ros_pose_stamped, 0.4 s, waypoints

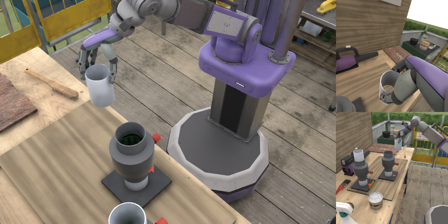R 706 -57 1207, 39 22 -89, 48 -88 -1, 58, tips 16 8 124, 22 80 123, 4 82 123, -12 78 119, -27 76 107. Base. Camera 1076 483 1779, -51 -42 -75, -63 77 0
pose: {position: {x: 0.7055, y: -0.0571, z: 1.2069}, orientation: {x: -0.943, y: -0.242, z: -0.222, w: 0.061}}
gripper: {position: 0.0584}
thumb: {thumb_x: 0.0164, thumb_y: 0.0076, thumb_z: 0.1236}
index: {index_x: 0.0218, index_y: 0.0797, index_z: 0.1229}
middle: {middle_x: 0.0037, middle_y: 0.0822, middle_z: 0.1230}
ring: {ring_x: -0.0123, ring_y: 0.0781, ring_z: 0.1191}
little: {little_x: -0.0273, little_y: 0.0761, little_z: 0.1073}
base: {forward: 0.0000, left: 0.0000, turn_left: 0.000}

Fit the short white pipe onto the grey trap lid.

pose: {position: {x: 0.7564, y: 0.0880, z: 1.2779}, orientation: {x: -0.944, y: -0.241, z: -0.217, w: 0.066}}
gripper: {position: 0.0439}
thumb: {thumb_x: 0.0150, thumb_y: 0.0475, thumb_z: 0.1116}
index: {index_x: 0.0209, index_y: 0.0591, index_z: 0.1199}
middle: {middle_x: 0.0044, middle_y: 0.0642, middle_z: 0.1189}
ring: {ring_x: -0.0116, ring_y: 0.0712, ring_z: 0.1182}
little: {little_x: -0.0272, little_y: 0.0763, little_z: 0.1074}
base: {forward: 0.0000, left: 0.0001, turn_left: 0.000}
